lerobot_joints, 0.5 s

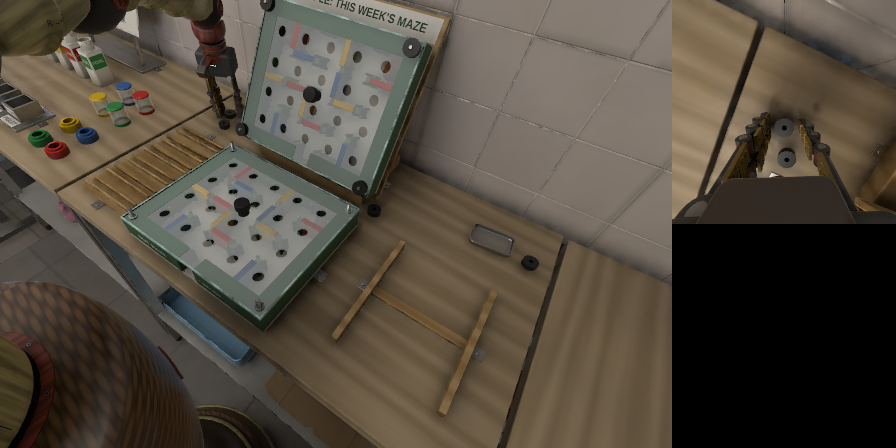R joints -38 73 12 31 0 59 4, 708 538 887, 7 5 -100, 56 -83 0, 44. Torso joints 335. Base. Camera 220 -294 1453, 51 41 -76, 67 -74 5
{"j1.pos": -38.5, "j2.pos": 72.9, "j3.pos": 11.8, "j4.pos": 30.8, "j5.pos": -0.3, "j6.pos": 58.7, "j7.pos": 4.4, "grip.pos": 34, "t1.pos": 335.4, "forward.pos": 0.0, "left.pos": 0.0, "turn_left.pos": 0.0}

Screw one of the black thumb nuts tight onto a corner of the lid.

{"j1.pos": -38.5, "j2.pos": 73.2, "j3.pos": 11.8, "j4.pos": 30.7, "j5.pos": -0.3, "j6.pos": 58.7, "j7.pos": 4.4, "grip.pos": 18, "t1.pos": 335.5, "forward.pos": 0.0, "left.pos": 0.0, "turn_left.pos": 0.0}
